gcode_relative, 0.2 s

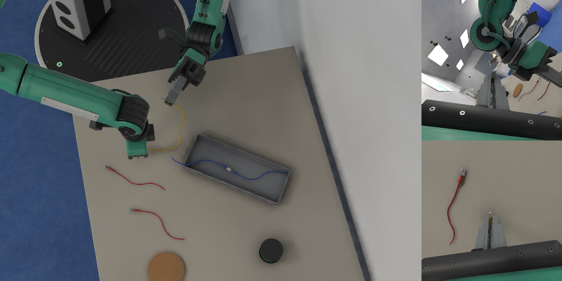R 503 -498 33, 3 1 -100, -63 78 -1, 4. L 535 -396 185, 18 -97 17, -28 -21 -94, 4. Camera 947 -979 1703, -17 33 -93, 84 54 4

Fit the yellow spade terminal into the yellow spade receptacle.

T1 G91 G1 X-0.8 Y2.5 Z35.3 A7.2 B-8.1 C-0.3 S0.0
T2 G91 G1 X-0.8 Y2.6 Z-1.2 A-1.3 B14.2 C0.5 S0.0
